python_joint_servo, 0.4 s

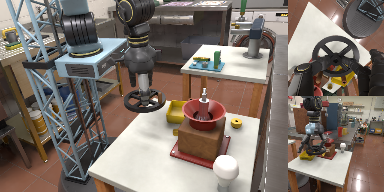R joints 60 14 29 135 -13 33 -136, 421 -246 994, 1 -1 -100, -41 91 -1, 28, tips 0 -27 175, 30 105 172, 0 24 177, -30 101 174. Torso joints 519. Camera 647 -838 1357, -31 81 -50, 95 31 -8
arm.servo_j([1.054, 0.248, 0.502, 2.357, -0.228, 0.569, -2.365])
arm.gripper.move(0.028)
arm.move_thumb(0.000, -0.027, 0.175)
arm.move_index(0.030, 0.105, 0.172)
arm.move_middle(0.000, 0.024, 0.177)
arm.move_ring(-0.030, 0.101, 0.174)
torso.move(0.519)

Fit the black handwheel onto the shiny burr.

arm.servo_j([1.058, 0.201, 0.565, 2.169, -0.154, 0.802, -2.482])
arm.gripper.move(0.013)
arm.move_thumb(0.000, -0.003, 0.165)
arm.move_index(0.030, 0.097, 0.175)
arm.move_middle(0.000, -0.011, 0.160)
arm.move_ring(-0.030, 0.094, 0.177)
